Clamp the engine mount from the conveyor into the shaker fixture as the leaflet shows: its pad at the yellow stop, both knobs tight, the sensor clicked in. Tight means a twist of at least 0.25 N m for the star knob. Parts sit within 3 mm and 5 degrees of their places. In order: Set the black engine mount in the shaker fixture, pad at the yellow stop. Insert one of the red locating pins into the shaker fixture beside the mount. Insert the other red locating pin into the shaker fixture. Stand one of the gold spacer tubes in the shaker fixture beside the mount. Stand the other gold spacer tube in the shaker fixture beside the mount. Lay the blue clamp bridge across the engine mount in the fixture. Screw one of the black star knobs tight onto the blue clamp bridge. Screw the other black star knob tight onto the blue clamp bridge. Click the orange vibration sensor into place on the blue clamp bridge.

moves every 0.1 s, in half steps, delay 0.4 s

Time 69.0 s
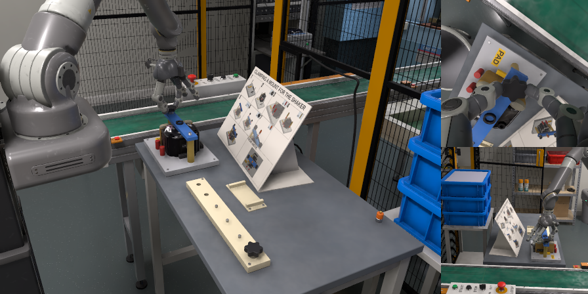C527 R458636589500600500560500580032t500470675i530614665m500526678r470615664e435502517

Rr500492504
hold
hold
R502498499500538500500r500497501
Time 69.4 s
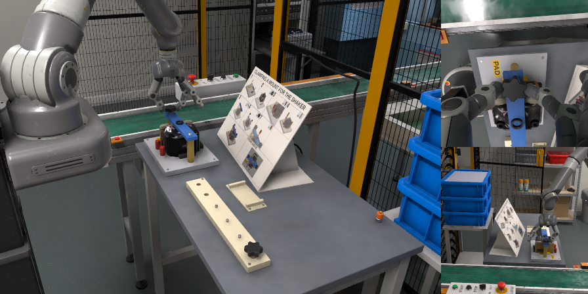C527 R458636589500600500597500522032t500470675i530605672m500526678r470605671e429503519

R502498499500578500500
R502498499500590500500
R502498499500590500500
R502498499500588500500
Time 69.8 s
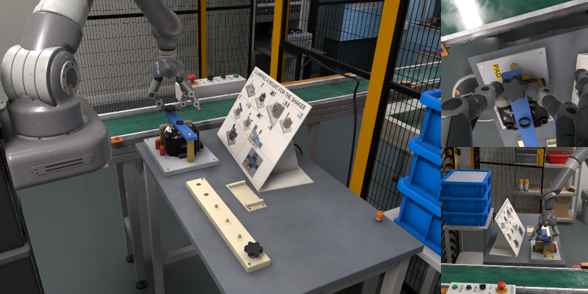C527 R458636589500600500599500514032t500470675i530599675m500526678r470597675e428503519

R502498499500582500500
R502498499500550500500
hold
hold
